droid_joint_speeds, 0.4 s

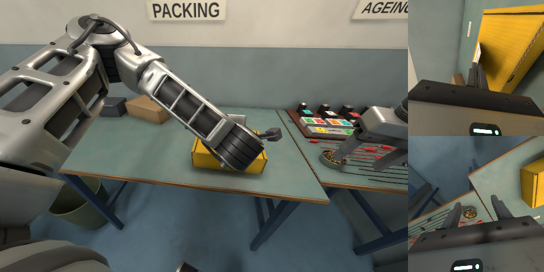R joints 105 53 -89 107 -84 92 -126, 450 -219 153, 17 4 -99, 0 100 4, 66. L joints 112 19 -115 125 -134 95 34, 471 84 130, 84 21 -50, -49 -12 -87, 0. Torso joints 302. Base. Head 22 38. Camera 120 32 388, 73 29 -62, 37 -93 0

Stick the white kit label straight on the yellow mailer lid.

[0.00, 0.00, 0.00, 0.00, 0.00, 0.00, 0.00, 0.40, -0.17, -0.11, -0.11, 0.05, -0.15, 0.10, 0.21, 1.00, 0.000, 0.000, 0.000, 0.000, 0.00, 0.00]
